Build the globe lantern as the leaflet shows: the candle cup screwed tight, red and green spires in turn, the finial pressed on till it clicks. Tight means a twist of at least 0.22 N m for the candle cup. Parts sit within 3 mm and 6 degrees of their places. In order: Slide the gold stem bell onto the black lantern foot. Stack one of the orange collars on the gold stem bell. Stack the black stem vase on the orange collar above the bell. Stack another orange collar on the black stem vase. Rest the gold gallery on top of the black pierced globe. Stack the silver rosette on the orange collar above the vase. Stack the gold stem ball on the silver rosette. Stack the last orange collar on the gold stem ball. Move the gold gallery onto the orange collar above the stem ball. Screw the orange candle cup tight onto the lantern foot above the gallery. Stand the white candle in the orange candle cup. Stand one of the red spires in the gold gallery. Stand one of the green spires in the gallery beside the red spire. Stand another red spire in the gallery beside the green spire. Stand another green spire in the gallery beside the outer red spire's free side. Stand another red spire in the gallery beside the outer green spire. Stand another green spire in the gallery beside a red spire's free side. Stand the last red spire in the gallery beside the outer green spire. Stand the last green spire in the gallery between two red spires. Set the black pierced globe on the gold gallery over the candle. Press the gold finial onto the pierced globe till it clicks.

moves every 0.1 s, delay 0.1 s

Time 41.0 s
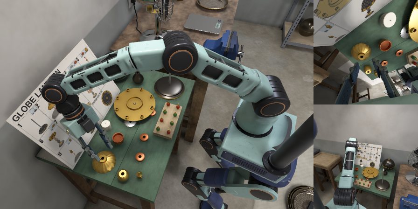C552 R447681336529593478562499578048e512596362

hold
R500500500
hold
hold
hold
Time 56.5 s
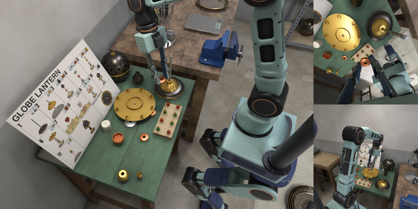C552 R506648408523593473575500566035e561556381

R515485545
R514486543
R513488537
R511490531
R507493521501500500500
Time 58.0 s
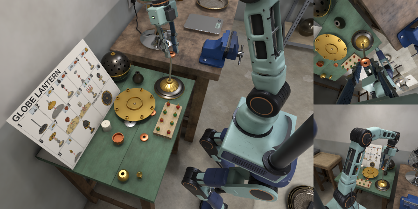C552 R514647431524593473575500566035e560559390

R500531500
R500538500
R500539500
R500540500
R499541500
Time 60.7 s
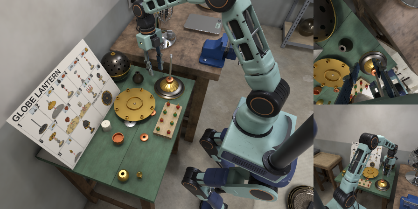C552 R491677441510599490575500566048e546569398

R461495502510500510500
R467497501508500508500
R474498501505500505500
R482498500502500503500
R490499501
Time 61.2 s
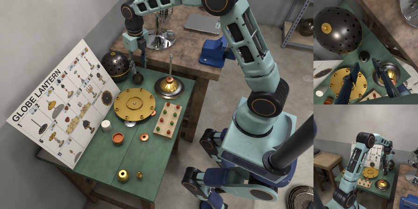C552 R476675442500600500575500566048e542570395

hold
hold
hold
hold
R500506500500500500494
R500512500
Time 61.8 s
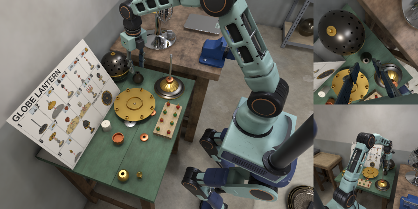C552 R476676442499600500575500566047e542570395

R500517500
R500518500501500500500
R500514500
R500509500
R500504500
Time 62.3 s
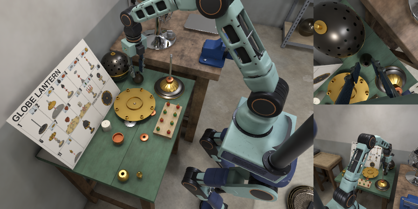C552 R476684442500600501575500566042e539573396

R500501500
hold
hold
R500500500500500500476
hold
hold
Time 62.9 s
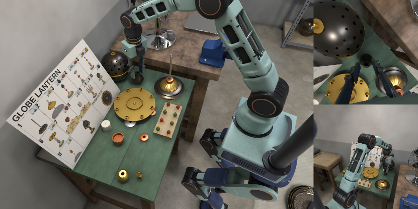C552 R476684442499600501575500566032e539573396

hold
hold
hold
R500496500
R501486499
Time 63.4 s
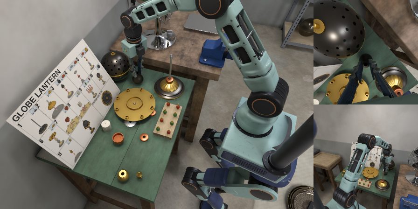C552 R476683442500600501575500566023e540573396

R507473498
R515462495
R521456494
R524453493
R526453493
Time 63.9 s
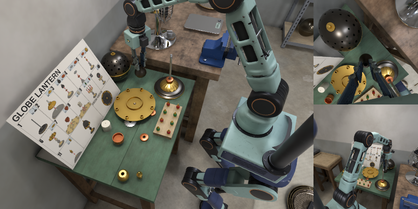C552 R484663439499600501575500566023e551562389

R527453493
R528455493
R530457492
R532459491
R535462490
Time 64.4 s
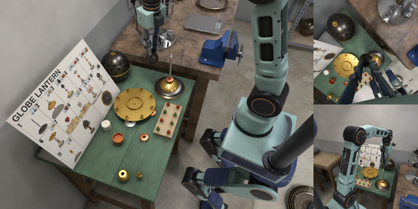C552 R500638434499600501575500566023e569553379

R534468491
R531475491
R523485493
R514497496
R507503499
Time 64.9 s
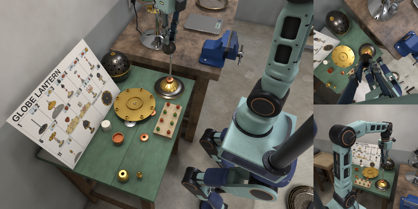C552 R514628430499600501575500566023e581550371

hold
hold
hold
R500505501
R501509501
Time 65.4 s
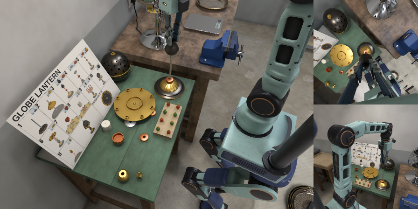C552 R515630430500600501575500566023e581550371

R501512501
R501513500
R500519500
R500527500
R500534500
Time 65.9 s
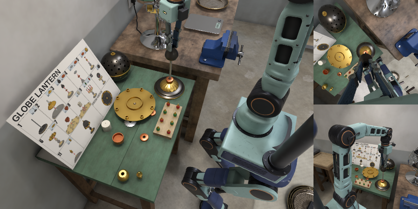C552 R515641430500600501575500566023e579550372

R500537500
R500538500
R500538500
R500534500
R500529500501500501500
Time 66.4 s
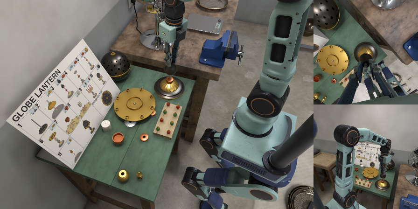C552 R515660430500600501575500566023e574552376

R500521500
R500512500
R500506500
hold
hold
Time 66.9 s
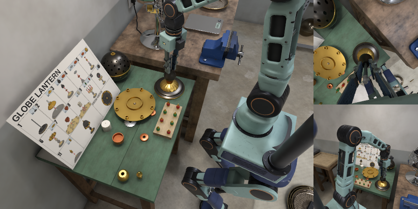C552 R515667430499600501575500566023e572552378

R500500500
hold
hold
hold
R500500500500500500529
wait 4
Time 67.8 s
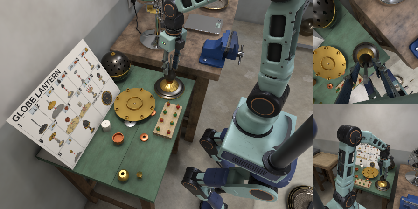C552 R515667430499600501575500566052e572552378

hold
R502499497
R508496490
R512495479
R510497466500498500500
R502502457500496500500
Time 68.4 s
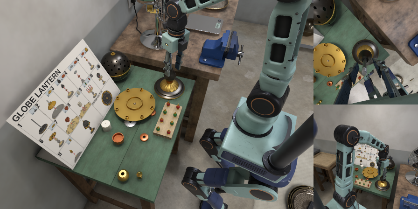C552 R518665424499600502575500566052e578550372

R490509455500495500500
R480515456499493499500
R475517456499492499500
R474517457499492500500
R474517457499492500500
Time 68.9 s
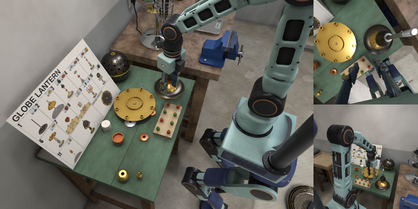C552 R509672399499600502566499575052e575551370

R473518457499492500500
R473518457499492500500
R474516458499492501500
R474516458499492501500
R476516460499494500500
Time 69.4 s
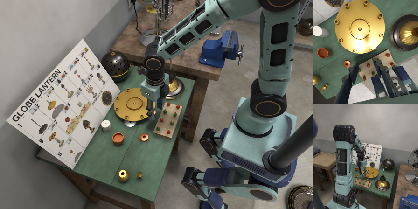C552 R494681376500600501554500584052e560555369

R479514466500495500500
R484511473
R489507481499499501500
R493504489
R497501495
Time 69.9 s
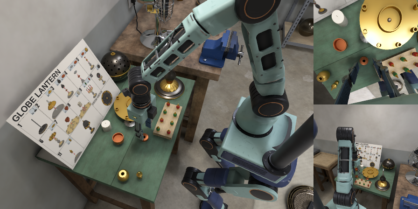C552 R485688360500600500548500588052e550559367

R499500499
hold
hold
R500506501
R500512501
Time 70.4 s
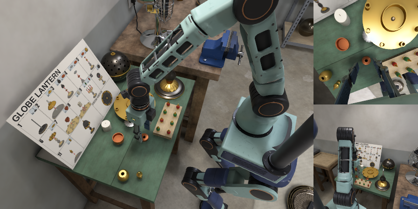C552 R484688360499600500548500587052e549559367

R500516501500499500500
R501517500
R500514500
R500509500
R500504500
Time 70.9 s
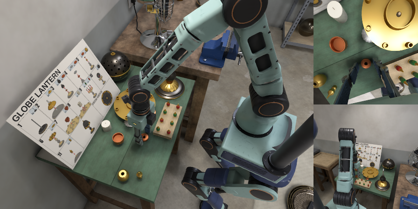C552 R484696360500600500548500588052e544562367

hold
hold
R500501500500500500478
hold
hold
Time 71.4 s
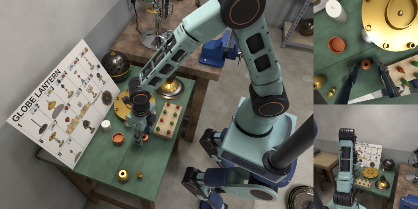C552 R484697360500600500548500588039e544562367

hold
hold
hold
R501495500500500500495
R501485502
R504475510
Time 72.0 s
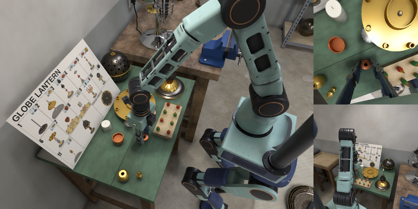C552 R485694361500600500548500588035e547561367

R508468522
R512464531
R514462535
R515462536
R515463536
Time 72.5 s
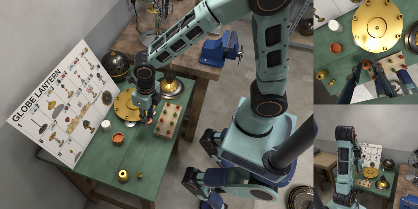C552 R491676375499600500548501588035e564553370

R515464537
R515465538
R515467539
R516468541
R517471542
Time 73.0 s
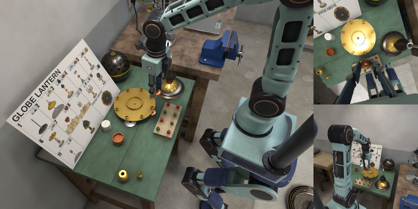C552 R501655398499600500548500588035e577550369

R517473543
R517476544
R518478544
R517482541
R515486537
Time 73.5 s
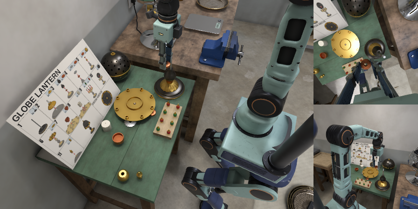C552 R510642420499600500548500588035e580550371

R510494527
R506501517
R503504508
hold
R500501500
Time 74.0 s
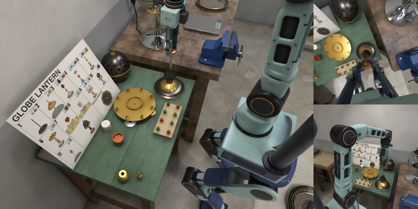C552 R514641430500600500548500588035e579550373

hold
hold
R500505500
R500510500
R500513501
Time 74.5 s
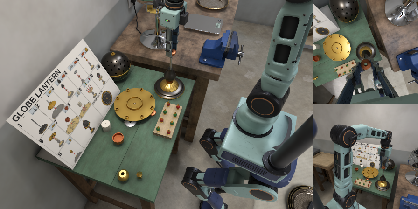C552 R514644430500600500548500588035e578550373

R500515500
R500523500
R500530500
R500533500500500501500
R500529500
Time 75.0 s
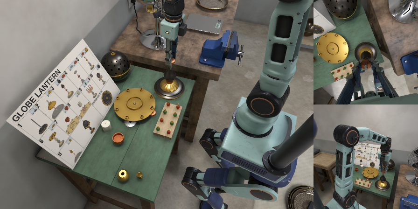C552 R514657430500600500548500588035e575551376

R500522500
R500515500
R500506500
hold
hold
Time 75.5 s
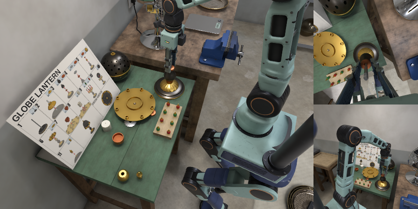C552 R514664430499600500548500588035e573552378

R500501500500500500540
R500501500500500500540
R500501500500500500540
R500500500500500500540
R500499500500500500538
hold
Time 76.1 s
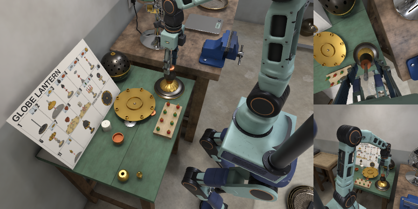C552 R514664430499600500548500588074e572552378

R500500500
hold
R496499502
R488496506
R476495505500500501500
